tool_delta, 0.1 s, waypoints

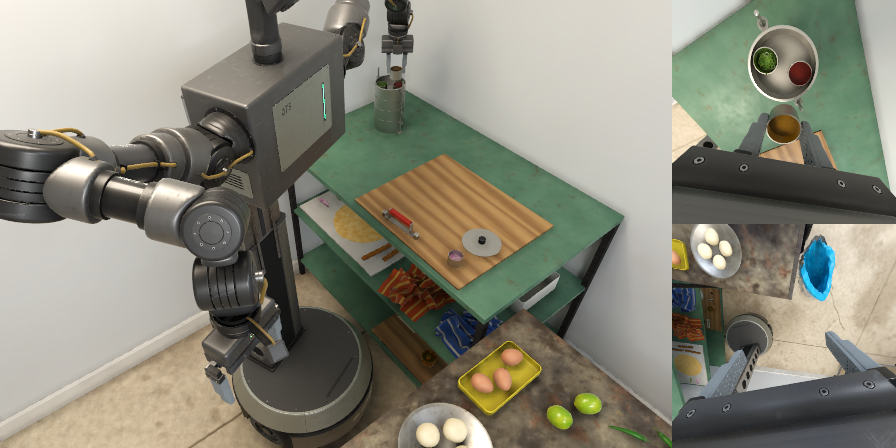R -160 699 407, 0 100 0, -52 0 -85, 110. L 186 880 1711, 0 100 0, 100 0 -6, 43. Base. Camera 1163, -3 70 72, 100 4 0

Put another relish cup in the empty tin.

R500499499 L569486510500501504494 B500500500
